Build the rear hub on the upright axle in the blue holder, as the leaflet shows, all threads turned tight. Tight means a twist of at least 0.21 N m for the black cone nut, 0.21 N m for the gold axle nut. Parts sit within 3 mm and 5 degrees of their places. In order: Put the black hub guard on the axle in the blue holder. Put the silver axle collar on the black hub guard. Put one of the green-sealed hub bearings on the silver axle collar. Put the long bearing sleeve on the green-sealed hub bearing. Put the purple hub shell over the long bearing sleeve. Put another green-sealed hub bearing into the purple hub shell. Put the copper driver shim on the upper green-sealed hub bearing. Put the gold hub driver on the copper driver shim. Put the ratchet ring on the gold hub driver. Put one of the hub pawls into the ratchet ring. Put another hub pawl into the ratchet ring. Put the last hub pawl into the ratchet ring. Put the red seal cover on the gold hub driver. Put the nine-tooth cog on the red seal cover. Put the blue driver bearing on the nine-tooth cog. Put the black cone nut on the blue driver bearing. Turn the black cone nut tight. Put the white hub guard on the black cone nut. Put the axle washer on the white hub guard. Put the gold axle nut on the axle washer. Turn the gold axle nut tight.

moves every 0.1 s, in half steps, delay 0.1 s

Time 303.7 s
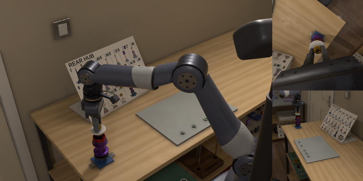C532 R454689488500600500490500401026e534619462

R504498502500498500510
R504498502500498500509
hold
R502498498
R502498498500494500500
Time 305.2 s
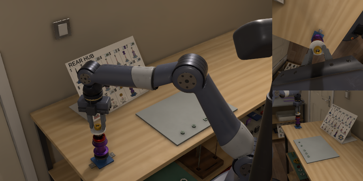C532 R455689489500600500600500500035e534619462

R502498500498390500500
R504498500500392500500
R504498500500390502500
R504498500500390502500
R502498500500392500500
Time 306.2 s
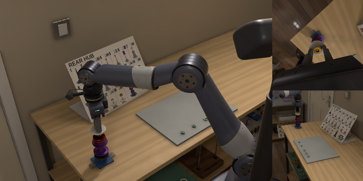C532 R455689489500600500452501588035e533619462

R502498500498392500500
R502498498498390502500
R502498500500392502500
R504498500500392502500
R504498500500392500500
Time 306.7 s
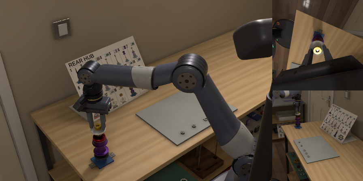C532 R454689489501600499400501505035e533619462

R502498500500400500500
R502498500500438502500
R504498500500478502500
R504498500
R502498500500500500465
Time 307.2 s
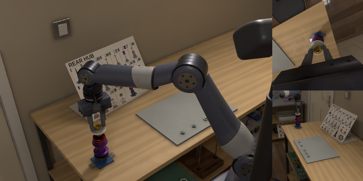C532 R455689489500600499415500448035e534619462

hold
hold
hold
R504500500500508500500
R504500500500546500500
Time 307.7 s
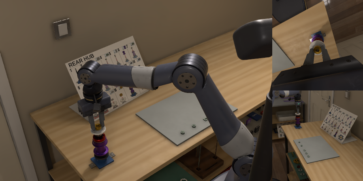C532 R454689488500600499414500449026e533619462

R504500500500586500500
R504500500500606498500
R502500500500610498500
R502500500500610498500
R502500500500608498500
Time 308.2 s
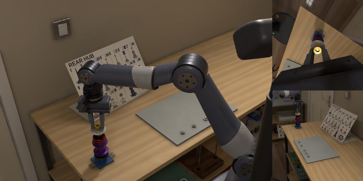C532 R455689489500600499405500530026e533619462

R502500500500606498500
R502500500500608498500
R502500500500608498500
R502500500500608498500
R502500500500608500500
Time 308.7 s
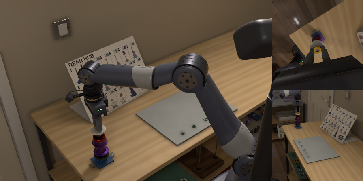C532 R455689488501600499486501599026e533619462

R502500500500606500500
R502500502500608500500
R502500502500608498500
R502500502500608498500
R502498502502610500500
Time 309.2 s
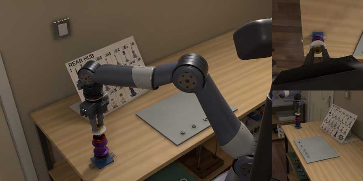C532 R454689488501600499576500565027e533619462

R504498500502610500500
R504498500500610500500
R502498500500610500500
R502498500500610498500
R502498498500608498500
